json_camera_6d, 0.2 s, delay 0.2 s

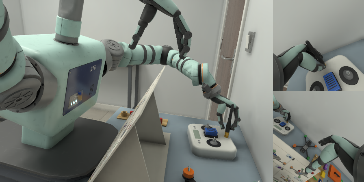R 40 -82 390, -12 93 34, 95 20 -22, 81, tips 13 -10 103, 18 89 104, 3 90 105. L 314 122 697, -5 100 -3, -100 -5 4, 18, tips 13 -24 105, 21 -54 106, 6 -55 106. Base. Camera 402, 4 -95 -32
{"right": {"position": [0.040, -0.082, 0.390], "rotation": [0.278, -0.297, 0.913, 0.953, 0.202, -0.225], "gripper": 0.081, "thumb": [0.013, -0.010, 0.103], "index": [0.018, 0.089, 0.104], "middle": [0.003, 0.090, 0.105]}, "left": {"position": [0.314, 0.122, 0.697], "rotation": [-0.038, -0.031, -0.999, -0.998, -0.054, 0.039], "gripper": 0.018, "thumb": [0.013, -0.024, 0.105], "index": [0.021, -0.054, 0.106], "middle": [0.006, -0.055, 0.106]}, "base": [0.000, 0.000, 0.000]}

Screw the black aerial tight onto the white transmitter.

{"right": {"position": [0.040, -0.082, 0.390], "rotation": [0.278, -0.298, 0.913, 0.953, 0.201, -0.225], "gripper": 0.081, "thumb": [0.013, -0.010, 0.103], "index": [0.018, 0.089, 0.104], "middle": [0.003, 0.090, 0.105]}, "left": {"position": [0.316, 0.120, 0.695], "rotation": [0.419, -0.078, -0.904, -0.898, 0.112, -0.426], "gripper": 0.000, "thumb": [0.013, -0.029, 0.105], "index": [0.020, -0.044, 0.106], "middle": [0.006, -0.046, 0.106]}, "base": [0.000, 0.000, 0.000]}
